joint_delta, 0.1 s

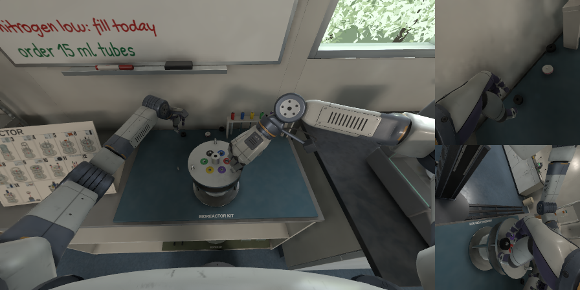R joints 81 47 -88 114 114 -62 -78, 419 -72 990, 20 18 -96, -65 76 1, 26, tips 15 18 124, 15 75 126, 6 43 74, -10 41 66, -21 39 60. L joints 50 22 -42 65 39 -61 10, 719 181 864, -1 0 -100, -96 27 1, 26, tips 15 -18 125, 15 -75 125, 6 -43 74, -10 -40 66, -22 -39 60. Torso joints 728. Base. Head 0 50. Camera 128 0 1435, 64 0 -77, 0 -100 0

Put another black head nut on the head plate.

R500500500501500500500499t500500500i500500500m500500499r500500500l499500499 L499480497453483536500501t500500500i500500500m500500500r500500501l500500500 B500500500
